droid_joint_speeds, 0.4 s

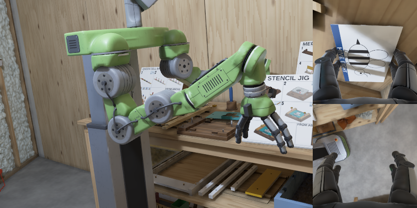R joints -7 9 96 18 85 -163 102, 549 -96 141, 6 17 -98, 96 -27 1, 126, tips 18 -74 147, 18 74 147, -18 74 147, -18 -74 147. L joints 71 59 22 17 145 117 1, 302 795 15, 8 2 -100, -36 93 -1, 125, tips 18 72 146, 18 -69 147, -18 -69 147, -18 71 147. Torso joints 614. Base. Camera 824 -960 461, -59 78 -20, 81 58 -10

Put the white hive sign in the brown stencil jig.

[0.01, -0.01, 0.01, 0.00, 0.01, 0.00, 0.00, 0.00, 0.000, 0.000, 0.000, 0.000, 0.000, 0.000, 0.000, 0.000, 0.000, 0.000, 0.000, 0.000, -0.01, -0.52, 0.74, 0.14, -0.23, 0.35, -0.18, 0.12, 0.000, 0.000, 0.000, 0.000, 0.000, 0.000, 0.000, 0.000, 0.000, 0.000, -0.003, 0.000, 0.000, 0.000, 0.000, 0.000]
